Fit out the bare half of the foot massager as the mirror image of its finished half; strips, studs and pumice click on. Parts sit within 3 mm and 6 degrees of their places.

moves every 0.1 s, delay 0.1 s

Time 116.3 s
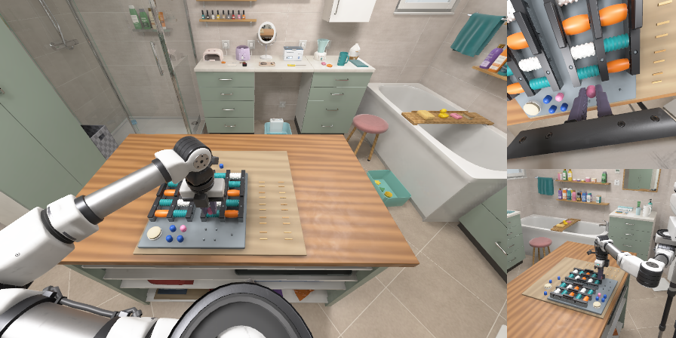C545 R464629328500600500600500499017e407572257

R490522486
R496521494
R499515499
R500509500
R500504500
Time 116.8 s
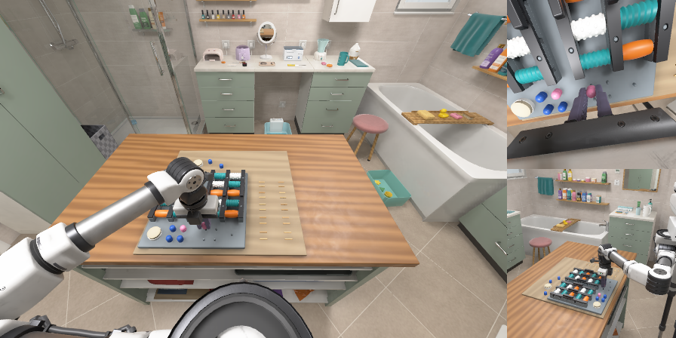C545 R461637324500600500600500499017e406576252

R500502500
hold
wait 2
R500502500
R499504500
R499506500
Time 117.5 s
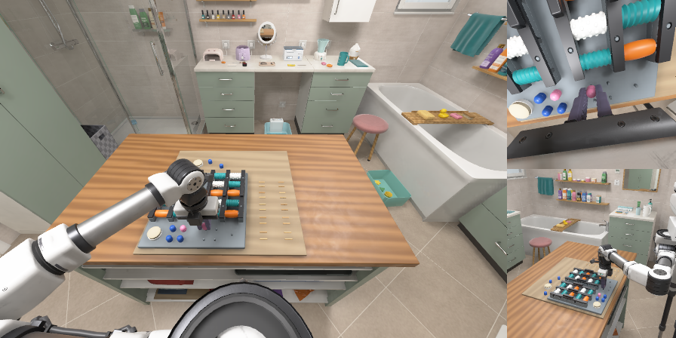C545 R461638324500600500600500499017e406577252

R499507500
R500509500
R500510500
R500510500
R500512500
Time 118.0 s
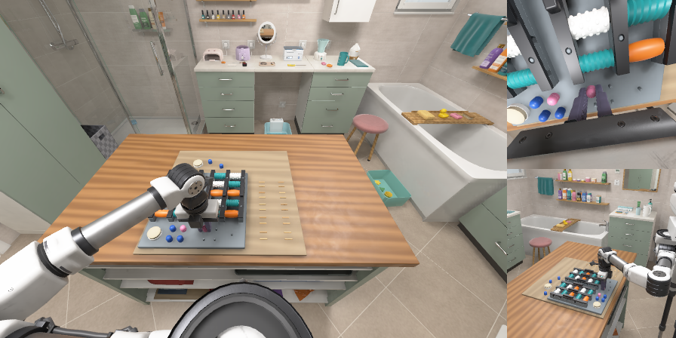C545 R461641324500600500600500499017e406579252

hold
hold
hold
R499505500
R499500500
R499499500
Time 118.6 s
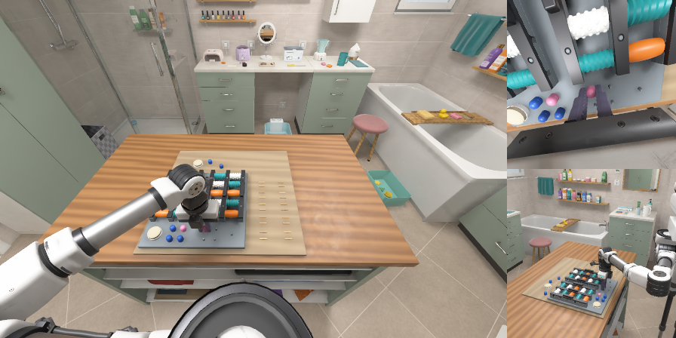C545 R461641324500600500600500499017e406578252

R500498500500500501500
hold
hold
R500500500
hold
hold
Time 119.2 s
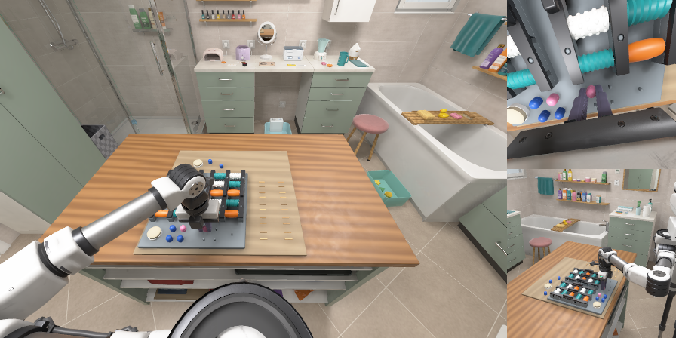C545 R461641324500600500600500499017e406578252

hold
R500500500500500500510
R500500500500500500507
hold
hold
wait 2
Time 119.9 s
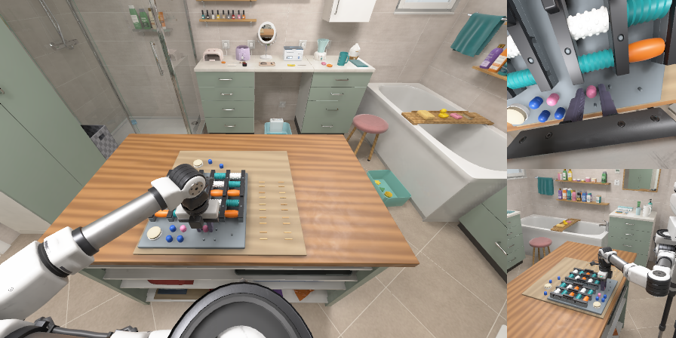C545 R461641324500600501600500499023e406578252

hold
hold
R500490500
R499479502500500500506
R498470512500498500500
R496469526500496500500
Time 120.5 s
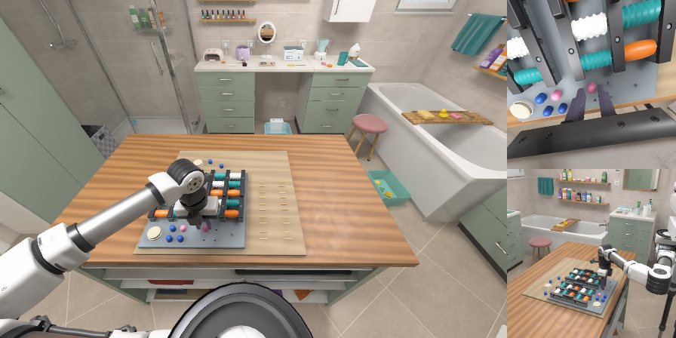C545 R461634326500600501600500500024e407574253

R495474542500494500500
R493481552500493500500
R493488558500493500500
R492492560500494500500
R492496560500494500500
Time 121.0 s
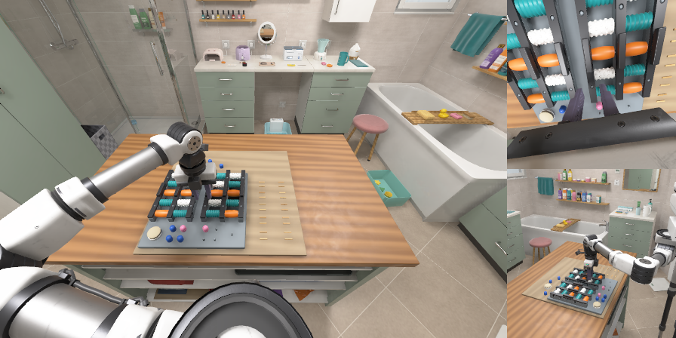C545 R458625351500600500599500511030e411569274

R492498560500493500500
R492500561501493500500
R492502561501493500500
R492505560501493500500
R492507560501494501500
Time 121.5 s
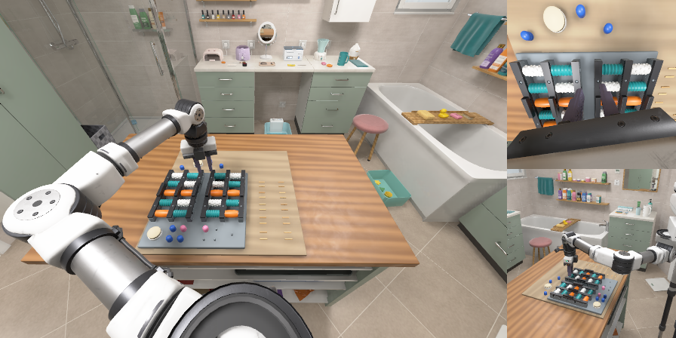C545 R454625381501600499597499523030e421570297

R492509557501494501500
R493511552501494500500
R493513543501495500500
R494516535501496501500
R496518523500497501500
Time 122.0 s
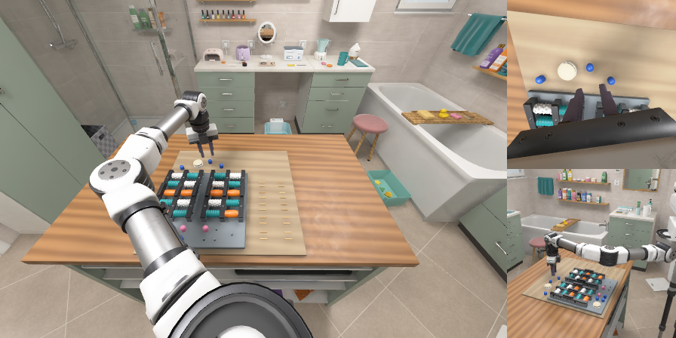C545 R451630405501600500595499531030e437574315

R498519513500498501500
R498516505
R499511502
R499505500
R500502500
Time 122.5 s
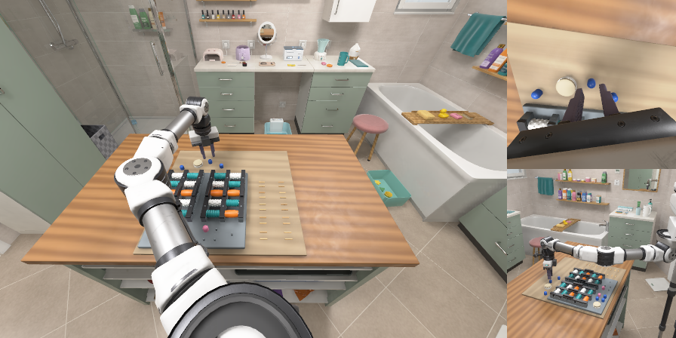C545 R451637408500600500594500533030e441577319

hold
hold
R500510500
R500520500
R500523500
R500517500
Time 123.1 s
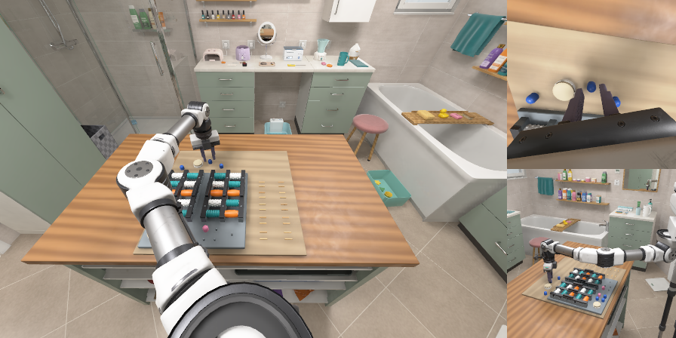C545 R450643408500600500594500533030e441580319

R500509500
hold
hold
R500500500500500500471
hold
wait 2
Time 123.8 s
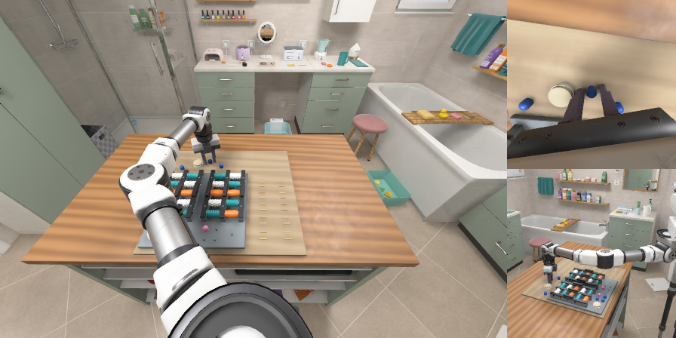C545 R450645408500600500594500533024e441581319

hold
hold
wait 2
R500490499
R501480496
R504471483500501500500
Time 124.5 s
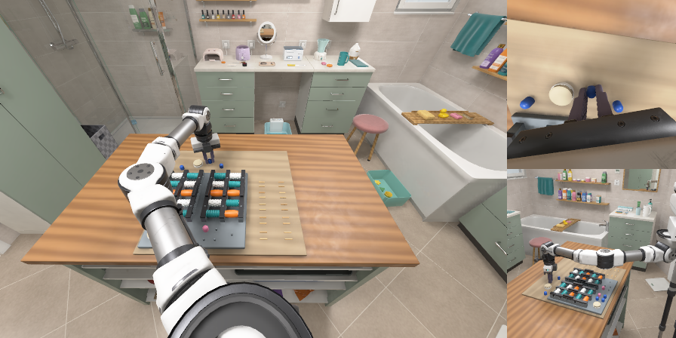C545 R450643408500600500594500533017e441580318

R507468467500502500500
R510471453500503500500
R512478446500503499500
R514485442499503499500e467493457
R513488441499503499500e471495458
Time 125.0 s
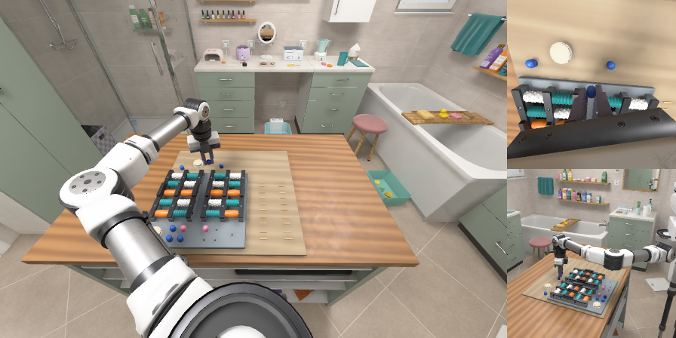C545 R456629386500600501596500529017e424572301

R513492440499503500500e475496459
R514494440499503500500
R515497440499503500500
R514498440499503499500
R514501440499503499500
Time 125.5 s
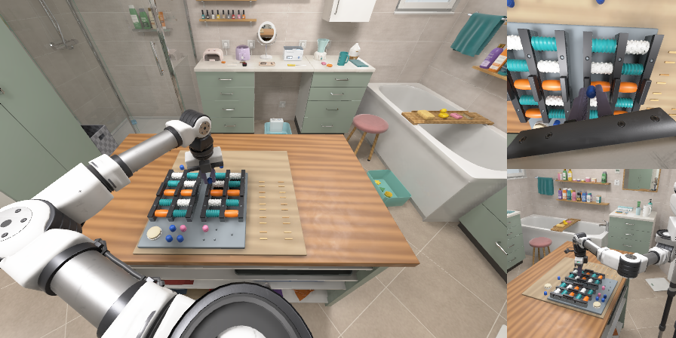C545 R462626356500600501597500524017e413569280

R514503441499503500500
R513505444499503500500
R512508449
R510512457499502499500
R508515465499502500500
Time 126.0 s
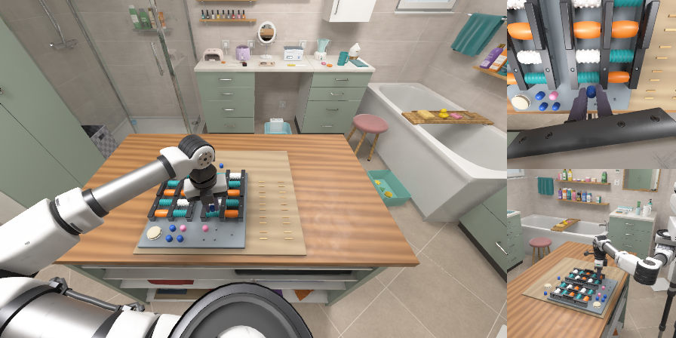C545 R468629330500600500598500519017e408570262

R505518478
R503518490
R501515497
R500510500
R500505500
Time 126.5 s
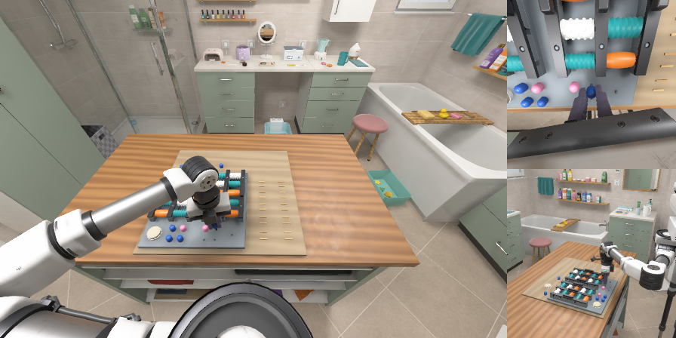C545 R470636324500600500598500518016e407573259

hold
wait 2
R500502500501500500500
R500504500
R500506500
R500507500
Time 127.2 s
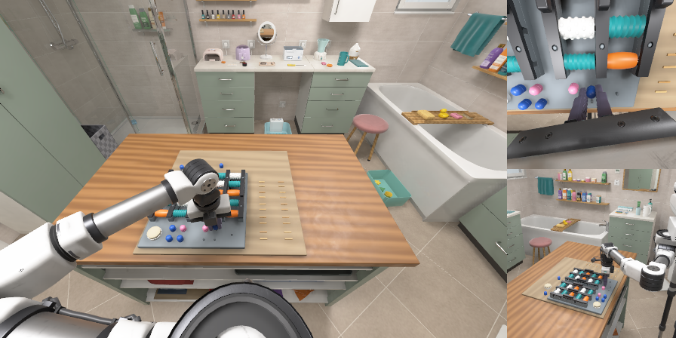C545 R470638324500600501598500518016e407574258

R500508500
R500510500
R500510500
R500510500
Re499508499
